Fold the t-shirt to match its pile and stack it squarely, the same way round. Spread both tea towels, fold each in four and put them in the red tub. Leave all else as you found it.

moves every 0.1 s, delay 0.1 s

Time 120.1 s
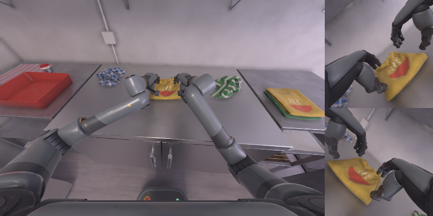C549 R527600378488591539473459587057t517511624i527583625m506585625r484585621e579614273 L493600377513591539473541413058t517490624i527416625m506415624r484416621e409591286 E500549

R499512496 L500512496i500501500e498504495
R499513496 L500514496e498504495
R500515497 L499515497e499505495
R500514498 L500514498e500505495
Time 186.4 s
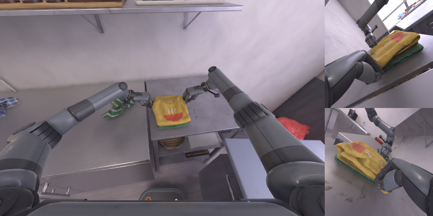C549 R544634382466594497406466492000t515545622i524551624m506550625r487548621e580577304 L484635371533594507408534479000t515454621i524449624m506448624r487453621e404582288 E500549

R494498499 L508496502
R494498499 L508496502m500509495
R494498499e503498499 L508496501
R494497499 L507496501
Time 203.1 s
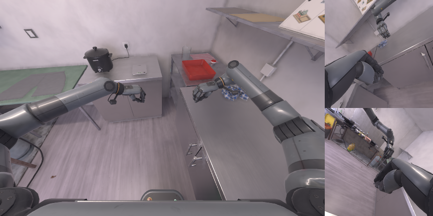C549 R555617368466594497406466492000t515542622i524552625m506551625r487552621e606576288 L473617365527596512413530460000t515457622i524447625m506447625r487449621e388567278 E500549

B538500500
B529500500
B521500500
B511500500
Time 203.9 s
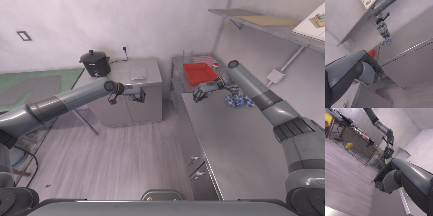C549 R555617368466594497406466492000t515542622i524552625m506551625r487552621e606576289 L473617366527595512413530460000t515457622i524447625m506447625r487449621e389567279 E500549

L502501502 B500500469
R503501501 B500500462
L502500500500501500500 B500500456
B500500451
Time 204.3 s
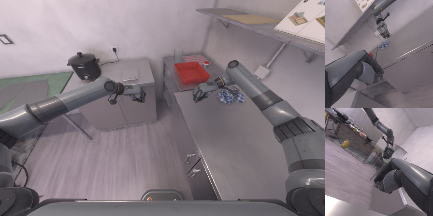C549 R555617368466594497406466492000t515542622i524552625m506551625r487552621e607576287 L473617366527595512413530460000t515457622i524447625m506447625r487449621e390567280 E500549

Ri500498499 B500500446
B500500440
R501501500 L501500501 B500500434
B500500430
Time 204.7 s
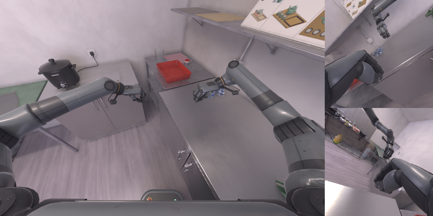C549 R556617368466594497406466492000t515542622i524552625m506551625r487552621e606576289 L473617366527595512413530461000t515457622i524447625m506447625r487449621e389567279 E500549

B500500426
B500500423
B500500419
R500499499 B500500418
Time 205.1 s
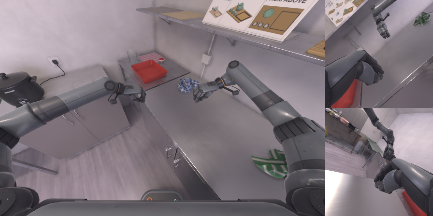C549 R556617368466594497406466492000t515542622i524552625m506551625r487552621e606576288 L473617366527595512413530461000t515457622i524447625m506447625r487449621e389567279 E500549

B500500416
B500500415
B500500416
B500500417
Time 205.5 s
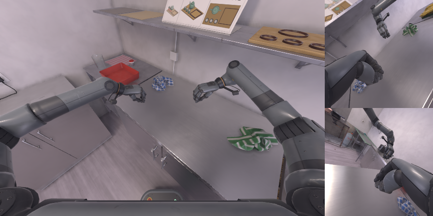C549 R556617368466594497406466492000t515542622i524552625m506551625r487552621e606576288 L474617366527595512413530461000t515457622i524447625m506447625r487449621e389567279 E500549

L500499499 B500499419
B500499422
B500499425
B500499428
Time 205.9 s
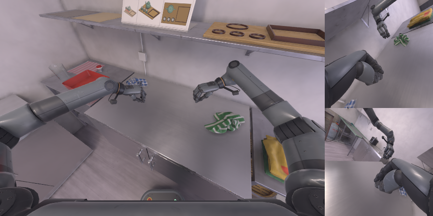C549 R556617368466594497406466492000t515542622i524552625m506551625r487552621e606576288 L474617366527595512413530461000t515457622i524447625m506447625r487449621e389567279 E500549

B500499432
B500499437
L499500499 B500499442
B500499449
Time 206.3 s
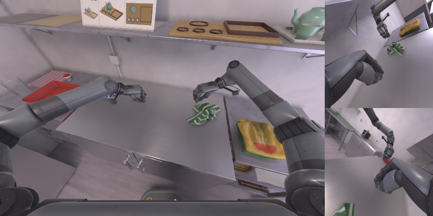C549 R556617368466594497406466492000t515542622i524552625m506551625r487552621e606576288 L474617366527595512413530461000t515457622i524447625m506447625r487449621e389567279 E500549

B499499455
R498500500 B499499461
B500499468
R499499500 L499500500 B500499476
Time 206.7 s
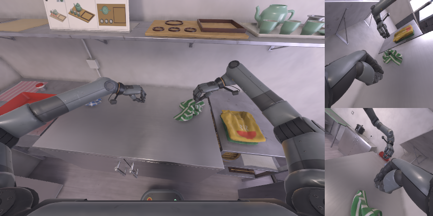C549 R556617368466594497406466492000t515542622i524552625m506551625r487552621e606576288 L473617366527595512413530461000t515457622i524447625m506447625r487449621e389567279 E500549

Ri500497499 L498500500 B500499483
R498500500 B500499490
hold
hold
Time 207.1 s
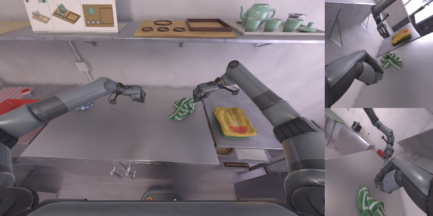C549 R555617368466594497406466492000t515542622i524552625m506551625r487552621e606576288 L473617366527595512413530461000t515457622i524447625m506447625r487449621e388567279 E500549

L499500500
hold
hold
R504501499499508501500 L505503502500501501500 B500500500
